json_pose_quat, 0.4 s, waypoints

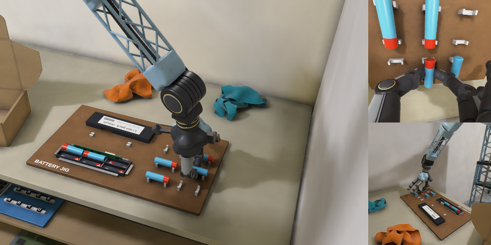R 560 -384 44, 17 -13 -98, 98 -11 19, 13, tips 0 -20 176, 30 114 166, 0 17 178, -30 114 166. Camera -275 -498 839, 78 14 -61, 21 -98 4
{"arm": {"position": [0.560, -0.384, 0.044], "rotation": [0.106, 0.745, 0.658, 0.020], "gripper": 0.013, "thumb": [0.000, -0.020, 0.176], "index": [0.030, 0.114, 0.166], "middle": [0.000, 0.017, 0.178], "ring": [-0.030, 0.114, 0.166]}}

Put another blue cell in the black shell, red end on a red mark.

{"arm": {"position": [0.558, -0.369, 0.087], "gripper": 0.000, "thumb": [0.000, -0.012, 0.173], "index": [0.030, 0.101, 0.174], "middle": [0.000, 0.004, 0.173], "ring": [-0.030, 0.101, 0.174]}}
